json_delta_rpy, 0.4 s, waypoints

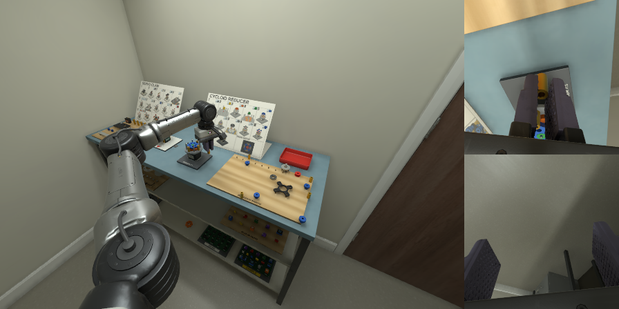R 377 -427 292, 0 0 -100, 0 -100 0, 94. L 133 789 137, 0 0 -100, -86 -51 0, 12. Base. Head 84 35. Camera 169 88 580, 9 82 -57, 99 -10 0

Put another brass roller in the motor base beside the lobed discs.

{"right": {"position": {"x": 0.0, "y": 0.1, "z": -0.1}}, "left": {"position": {"x": -105.1, "y": 110.1, "z": 25.1}, "rotation": {"roll": 0.3, "pitch": 0.2, "yaw": 23.5}, "grip": 0.10}, "base": {"forward": -0.1, "left": 0.0, "turn_left": 0.0}}
